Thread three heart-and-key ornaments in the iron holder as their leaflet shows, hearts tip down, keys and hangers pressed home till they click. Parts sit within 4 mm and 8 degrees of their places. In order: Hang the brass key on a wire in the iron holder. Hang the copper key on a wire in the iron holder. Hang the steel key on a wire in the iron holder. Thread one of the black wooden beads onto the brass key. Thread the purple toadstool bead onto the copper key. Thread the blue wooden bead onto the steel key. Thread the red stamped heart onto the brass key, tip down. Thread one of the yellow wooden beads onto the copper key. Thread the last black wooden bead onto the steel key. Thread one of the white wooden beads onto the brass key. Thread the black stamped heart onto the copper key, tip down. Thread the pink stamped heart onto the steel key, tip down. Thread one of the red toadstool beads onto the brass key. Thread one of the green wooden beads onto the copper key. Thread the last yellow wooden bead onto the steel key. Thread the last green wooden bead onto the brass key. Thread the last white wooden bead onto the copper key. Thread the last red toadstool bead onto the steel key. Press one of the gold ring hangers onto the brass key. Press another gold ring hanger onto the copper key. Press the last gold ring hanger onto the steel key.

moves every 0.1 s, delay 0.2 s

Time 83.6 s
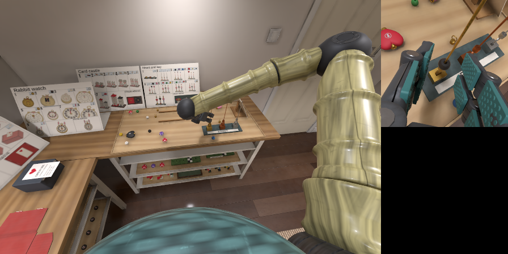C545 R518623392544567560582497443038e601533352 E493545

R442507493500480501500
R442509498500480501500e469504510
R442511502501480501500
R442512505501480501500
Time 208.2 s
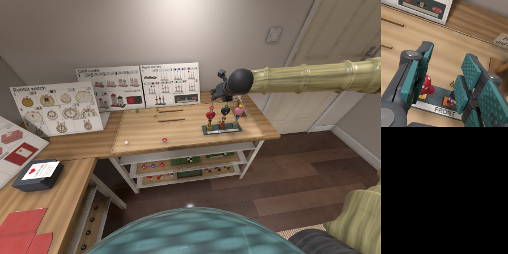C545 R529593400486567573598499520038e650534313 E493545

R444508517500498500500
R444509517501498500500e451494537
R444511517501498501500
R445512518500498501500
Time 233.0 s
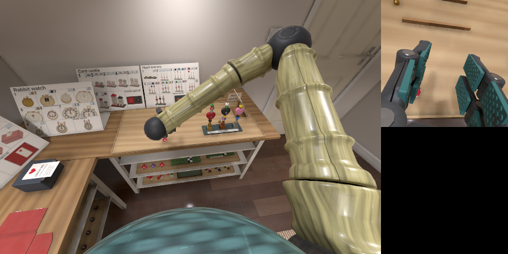C545 R467629378505566575600500494044e569532360 E493545

R487514500
R495507500
hold
hold
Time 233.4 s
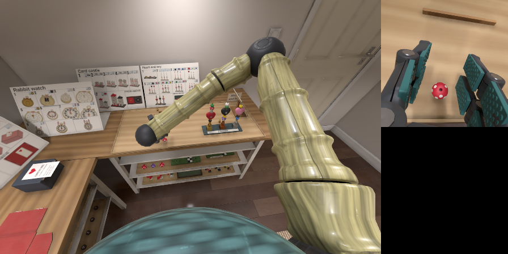C545 R458637378504567574600500496044e557539364 E493545

hold
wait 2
R501501500
hold
hold
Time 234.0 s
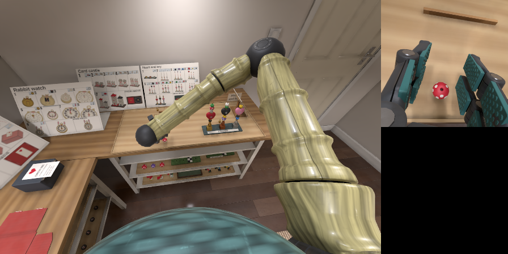C545 R458637378503567574600500496044e556540364 E493545

hold
R504507500
R507514500
R506523500
R502528500
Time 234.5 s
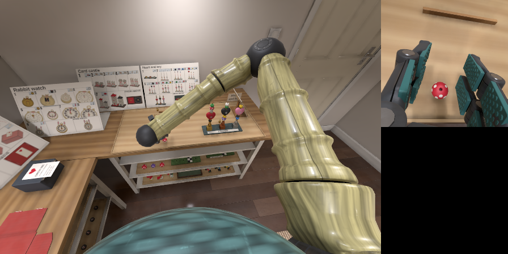C545 R459638378503567574600500496044e557540364 E493545

R500524500
R500515499
R501507499
hold
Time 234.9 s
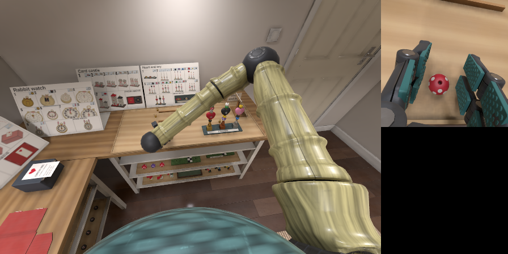C545 R461648378503567574600500496044e556547366 E493545

R500501500
hold
R500501500500500500478
hold
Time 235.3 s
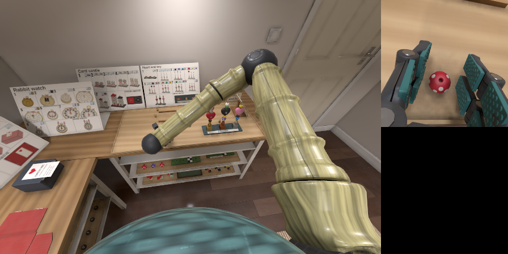C545 R461650378503567574600500496044e556548366 E493545

hold
hold
R500500500
R500495500
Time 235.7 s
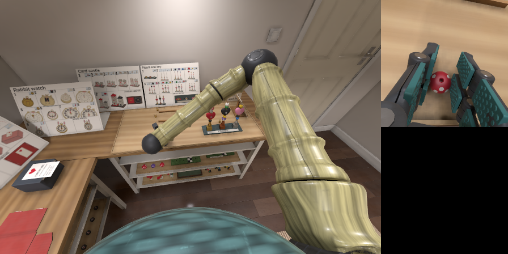C545 R461650378503567574600500496026e556548366 E493545

R501487500500500500494
R504475501499501500500
R510465502499502500500
R522460503499504500500
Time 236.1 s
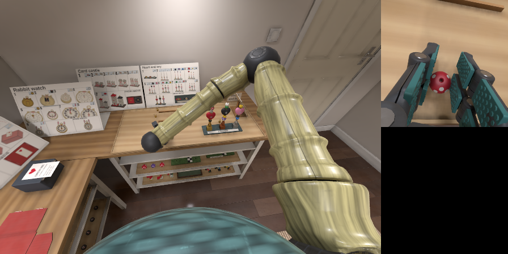C545 R461646378503567574600500496026e557546366 E493545

R535460505500506500500
R543463506500506500500
R547468506500506500500
R549472506500506499500
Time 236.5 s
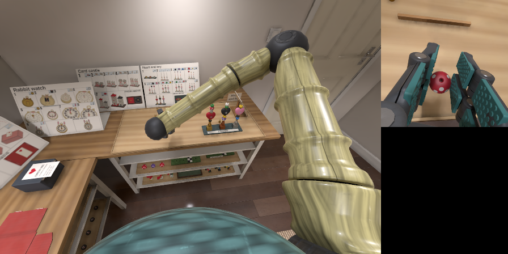C545 R475626380508568573599500489026e575532359 E493545

R551474505501506499500
R553476506501506499500
R554478506501506499500
R554480507501506499500
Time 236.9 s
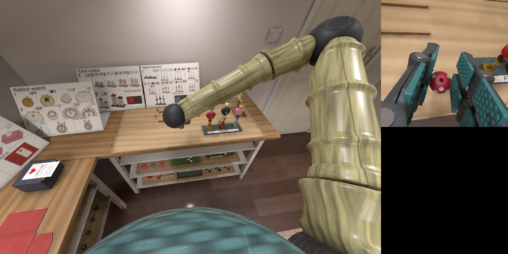C545 R494615382514567573598500481026e591526353 E493545

R554481508501505499500
R554482510501505499500
R555483510501504500500
R555485512500504500500
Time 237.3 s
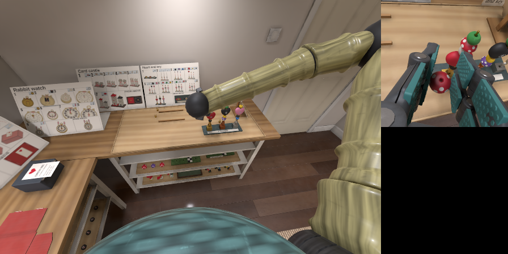C545 R518606386519566573597500474026e615523340 E493545

R554485513500504499500
R554486515500504499500
R552487517500504500500
R547489517499504500500
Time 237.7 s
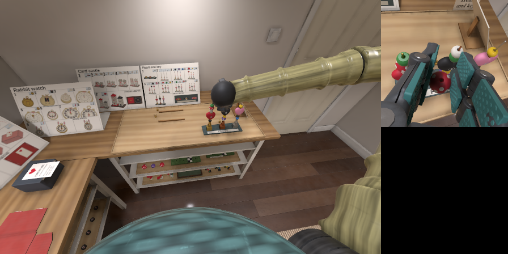C545 R542599391523566571595500469026e637525323 E493545

R539492515499503500500
R526496512500503500500
R515499508500503499500
R506500504
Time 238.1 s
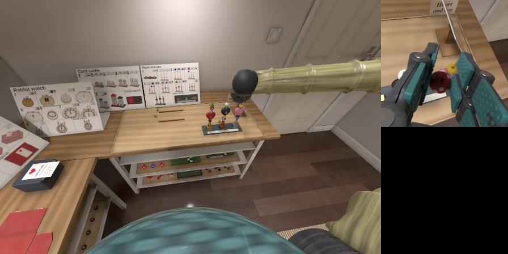C545 R561594398526567569593500464026e652531309 E493545

hold
hold
hold
hold
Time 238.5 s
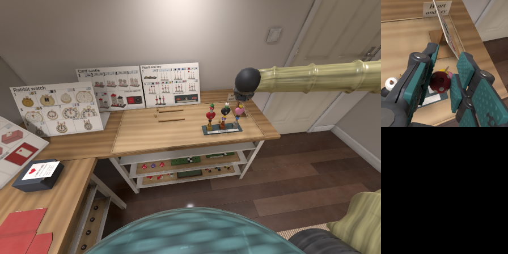C545 R564594399528567569593499462026e653532308 E493545

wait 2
R499500500
R498500500
hold
R499501500
hold
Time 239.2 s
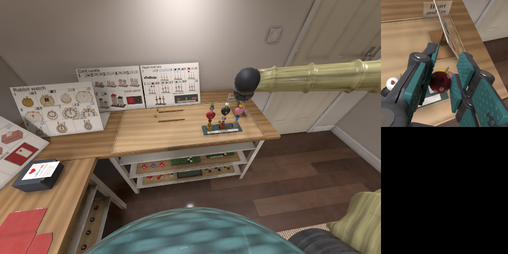C545 R563594399528567569593499462026e653532308 E493545

hold
R503501504e504504498
R507501508
R512502513501500501500
R515503516501500502500
R511505512
